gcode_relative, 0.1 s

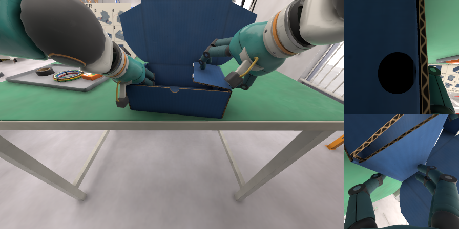R 496 -121 84, 76 20 -62, 29 75 59, 64, tips 0 -41 145, 12 41 146, -12 39 146. L 539 95 37, 77 -11 -63, 14 99 0, 5, tips 0 14 145, 12 -9 145, -12 -9 146. Base. Head 0 40. Camera 191 0 196, 77 0 -64, 0 -100 0

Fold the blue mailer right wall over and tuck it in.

T1 G91 G1 X0.4 Y0.4 Z-3.8 A-4.2 B-0.2 C0.7 S36.1
T1 M100 (thumb) 0.0 5.9 -1.5
T1 M100 (index) 0.0 -4.2 -1.0
T1 M100 (middle) 0.0 -4.5 -1.0
T2 G91 G1 X0.0 Y0.0 Z0.0 A0.0 B0.0 C0.0 S0.0
